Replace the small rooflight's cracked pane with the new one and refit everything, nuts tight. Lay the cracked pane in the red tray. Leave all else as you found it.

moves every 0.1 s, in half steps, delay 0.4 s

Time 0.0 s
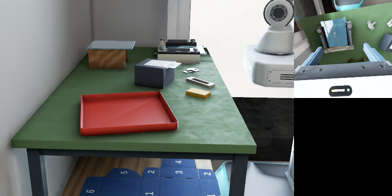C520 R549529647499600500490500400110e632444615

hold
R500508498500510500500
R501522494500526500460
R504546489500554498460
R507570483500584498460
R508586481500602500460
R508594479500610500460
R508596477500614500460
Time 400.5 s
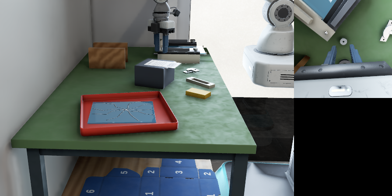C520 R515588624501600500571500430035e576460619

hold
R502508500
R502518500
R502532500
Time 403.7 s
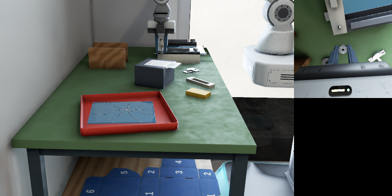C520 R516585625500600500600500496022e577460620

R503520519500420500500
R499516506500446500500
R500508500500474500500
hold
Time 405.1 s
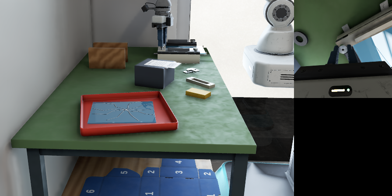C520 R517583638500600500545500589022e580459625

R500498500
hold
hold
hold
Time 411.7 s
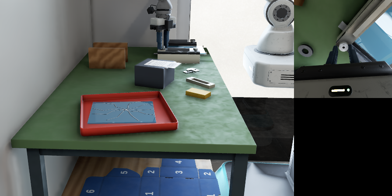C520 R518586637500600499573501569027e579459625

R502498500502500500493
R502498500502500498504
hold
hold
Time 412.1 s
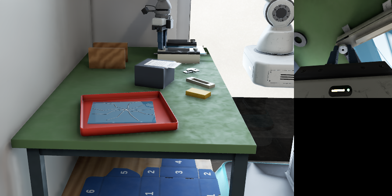C520 R517586638500600499545501589023e579459626

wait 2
R502498500500550498500
R502498500500598498500
R502498500502620498500
R502498500502622498500
R502498500500622498500
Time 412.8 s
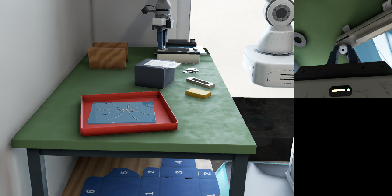C520 R517586638500600499548501588023e579459626

R502498500500622498500
R502498500500622498500
R502498500500622498500
R502498500501622496500
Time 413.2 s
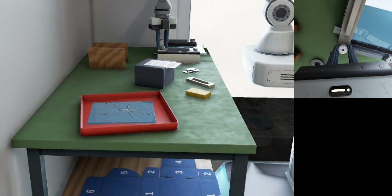C520 R517586638499600500598501521023e579459626

R502498500500622498500
R502498500500622498500
R502498500500622498500
R502498500500622498500
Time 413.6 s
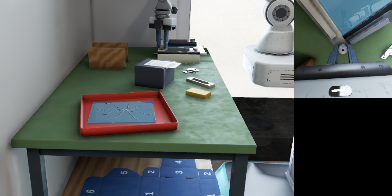C520 R517586638499600500578501437023e579459626

R502498500500622500500
R502498500500622500500
R502498500500622498500
R502498500500622498500
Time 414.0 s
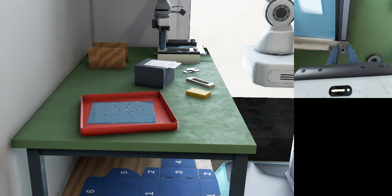C520 R517586638500600500512500401023e579459626

R502498500500622500500
R502498500500622500500
R502498500500622498500
R502498500500622498500
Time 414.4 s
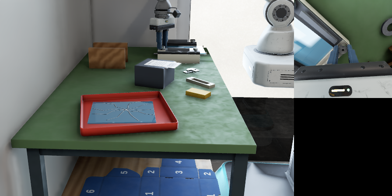C520 R517586638500600500430500428023e579459626

R502498500500622498500
R502498500500622498500
R502498500500622498500
R502498500500622498500
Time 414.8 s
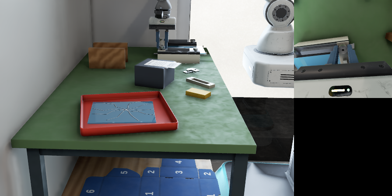C520 R517586638499600500402500519023e579459626

R502498500500614498510
R502498500500574498505
hold
hold
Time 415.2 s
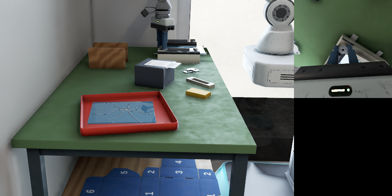C520 R517586638499600500453500588023e579459626

R500500500500492500500
R500500500500452500500
R500500500500406500500
R500500500500382500500
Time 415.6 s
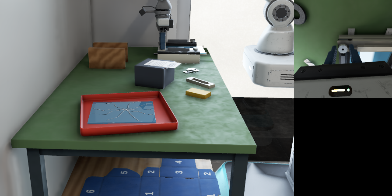C520 R517586638500600500495500600029e579459626

R500500500498378500500
R502500500498378500500
R500500500500378500500
R502500502500378500500
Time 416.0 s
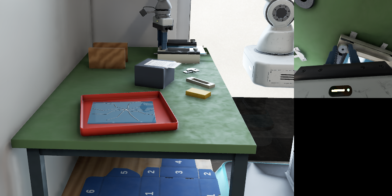C520 R517586638500600500462500593028e579459626

R502500511500378500500
R501500504500378500500
R504500501500376500500
R506500503500376500500
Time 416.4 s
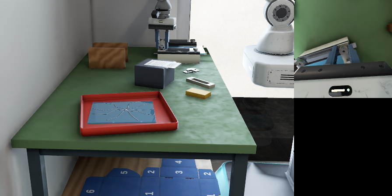C520 R516586637500600500402500519028e579459625

R502498502500378500500
R498498498500378500500
R500500500500378500500
R502500500500378500500
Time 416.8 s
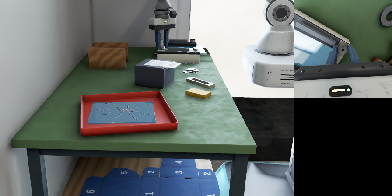C520 R517586638500600499423499436028e579459626

R500500500500378500500
R500500500500378500500
R500500500498378500500
R500498500498378500500
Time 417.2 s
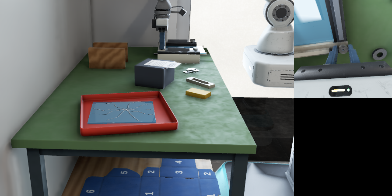C520 R517586638500600500502500400028e579459626

R500498500500380500500
R502500500500378502500
R500500510500376502500
R501506516502376500500
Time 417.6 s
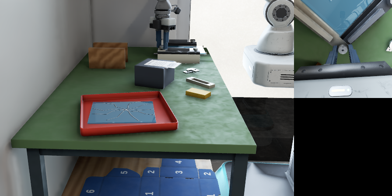C520 R517586638500600499579500438028e579460626

R499504504502376500500
R500504502500378502500
R499504504500386502489
R498502500500426502500
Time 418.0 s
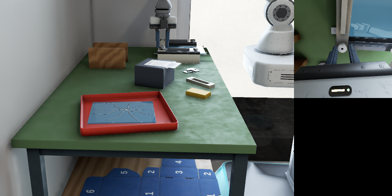C520 R517585638500600499598500521028e579459626

hold
R502498500500496500500
hold
R502498500500500500494
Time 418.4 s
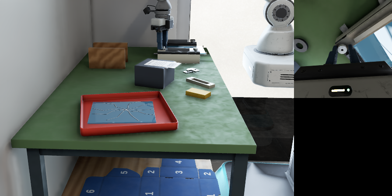C520 R517586638500600500551500586025e579460626

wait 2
R502498500500550500500
R502498500500600500500
R502498500500622500500
R502498500500624500500
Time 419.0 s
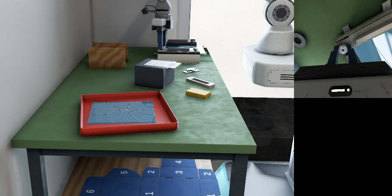C520 R517586638500600500545500589022e579460626

R502498500500624498500
R502498500500622498500
R502498500500620498500
R502498500500622498500
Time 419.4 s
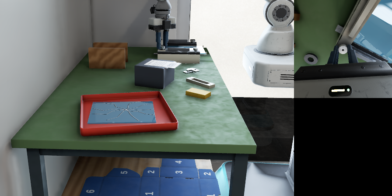C520 R517586638500600500591500541022e579460626

R502498500500622498500
R502498500500622498500
R502498500500622498500
R502498500500622498500
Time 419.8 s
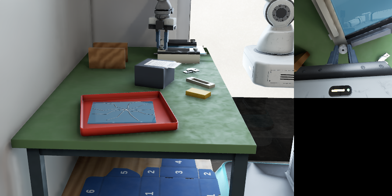C520 R517586638499600500590500456022e579459626

R502498500500620498500
R502498500500620498500
R502498500500622498500
R502498500500622498500
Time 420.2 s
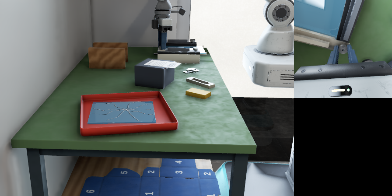C520 R517586638499600500522500402022e579459626

R502498500500622498500
R502498500500622498500
R502498500500622498500
R502498500500622498500
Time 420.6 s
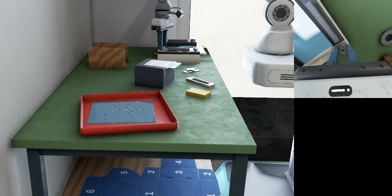C520 R517586638499600500438499421022e579459626

R502498500500622498500
R502498500498622498500
R502498500498620498500
R502498500498620498500
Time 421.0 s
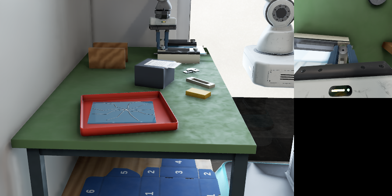C520 R517586638499600500400499498022e579459626

R502498500498622498500
R502498500498614498510
R502498500498572498506
R502498500498528500500
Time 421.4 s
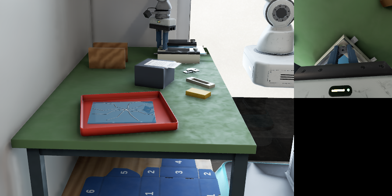C520 R517586638499600500435499576022e579459626

R502498500500506500500
R502500500500492500500
R500500500500450500500
R500500500498406500500
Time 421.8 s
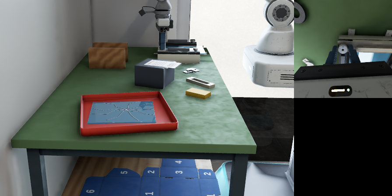C520 R517586638500600500494500600032e579460626

R500500498498384500500
R500500500500378500500
R500500500500378500500
R500500500500378500500
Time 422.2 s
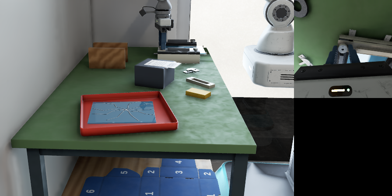C520 R517586638500600500472500596028e579459626

R500500502500378500500
R500500510500376500500
R502500509498376500500
R504498501500378500500
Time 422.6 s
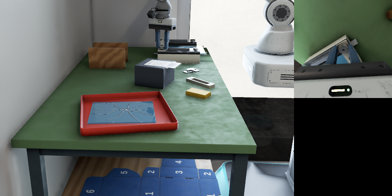C520 R517586638500600500408500540029e579460626

R504498503500378500500
R502500500500378500500
R500500498500378500500
R500500500500378500500
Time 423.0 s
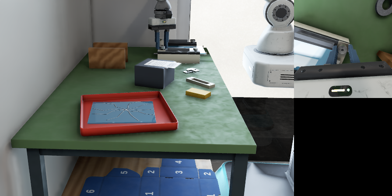C520 R517586638500600499411499454028e579460626

R500498500500378500500
R500500500500378500500
R500500500498378500500
R500500500498378500500
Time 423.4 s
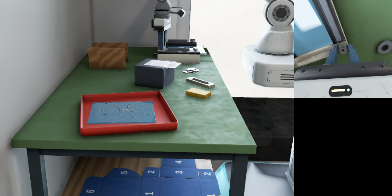C520 R517586638500600500469500405028e579460626

R500500500500378500500
R502500500500378502500
R502500500500378500500
R505500507500378500500
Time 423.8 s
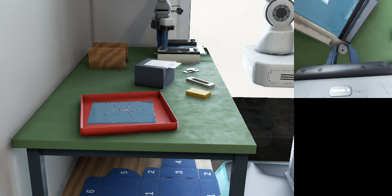C520 R517586638500600500563500423028e579460626

R504498503500378500500
R502500500500378500500
R505500505500378500500
R504500503500386500489
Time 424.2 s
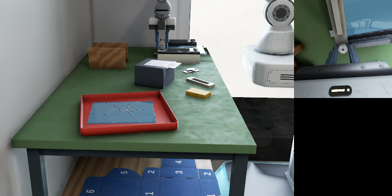C520 R517586638500600500600500500028e579460626

R500498500500426500500
hold
R500500500500496500500
hold
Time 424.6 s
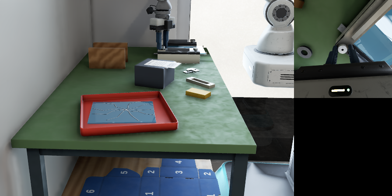C520 R517586638500600499564501577028e579460626

hold
R500500502500550500494
R500500502502598500500
R500500502502620498500
R502500502502622498500
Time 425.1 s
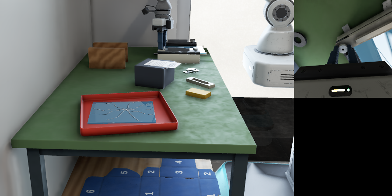C520 R517586638500600500545500589023e579460626

R502500502502622498500
R502500502500622498500
R502500502500624498500
R502500502500624498500
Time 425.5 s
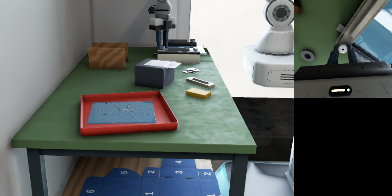C520 R517586638500600499579501561023e579460626

R502500502500622498500
R504500503500622498500
R504500501500624498500
R504500501500624498500
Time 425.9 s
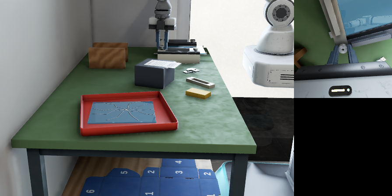C520 R517586638499600499597501477023e579459626

R504500501500622498500
R504500501498622498500
R504500501498624498500
R504500501498624498500
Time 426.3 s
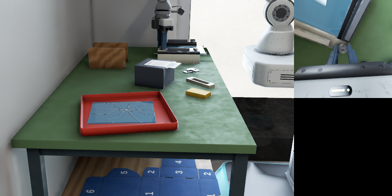C520 R517586638499600500533500406023e579459626

R504500499500622498500
R504500499500622498500
R502500498500624498500
R502500498500624498500
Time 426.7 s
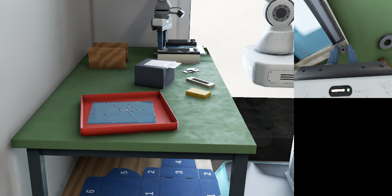C520 R517586638499600500448500415023e579460626

R502500498500622498500
R502500498500622498500
R502500498500622498500
R500500498500622498500
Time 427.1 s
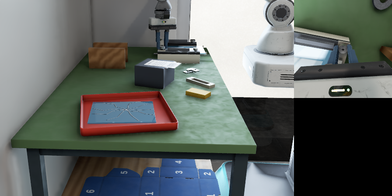C520 R517586638499600500401499486023e579460626

R500500498500622498500
R500500500500614500510
R500500500500572500505
R500500500500528500500
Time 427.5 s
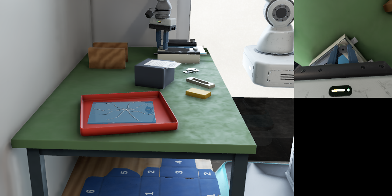C520 R517586638499600500427499568023e579460626

hold
R500498500500492500500
R500498500500450500500
R500500500500406500500
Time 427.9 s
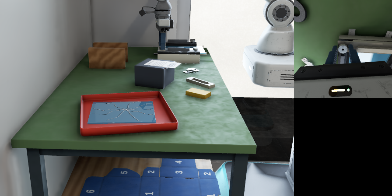C520 R517586638500600500493500600029e579460626

R500500500498384500500
R502500500498380500500
R502500500500380500500
R500500500500380500500
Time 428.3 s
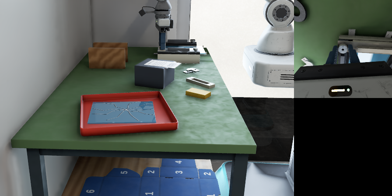C520 R517586638500600500481500598028e579460626

R500500502498378500500
R502500509498378500500
R502498502500380500500
R502498498500378500500
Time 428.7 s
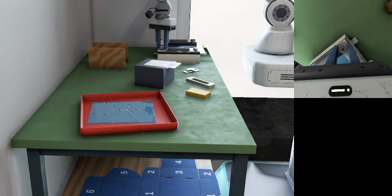C520 R517586638500600500414500550028e579460626

R504500503500378500500
R502500502500380500500
R500500498500380500500
R500500498500378500500
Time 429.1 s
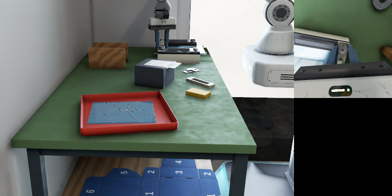C520 R517586638500600499403500476027e578460626

R500500500498378500500
R500498500498380500500
R500500500500380500500
R502500500500380502500
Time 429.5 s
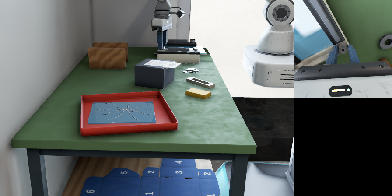C520 R517586638500600500456500410028e579460626

R500500500500380500500
R500498502500388500489
R500498500500428500500
R499498506500470500500
